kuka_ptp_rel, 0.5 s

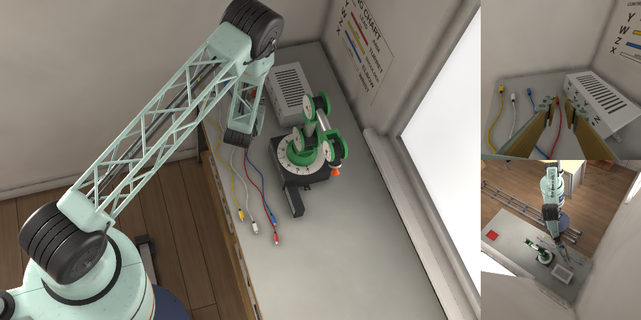R joints 56 71 116 -25 -62 -4, 615 -653 107, 72 -41 -56, -49 -87 1, 23. Torso joints 351. Base. Camera -437 -209 1718, 44 -17 -88, -28 -96 5

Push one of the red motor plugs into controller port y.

PTP_REL {A1 2.97, A2 3.75, A3 -11.46, A4 -18.64, A5 5.83, A6 4.95}
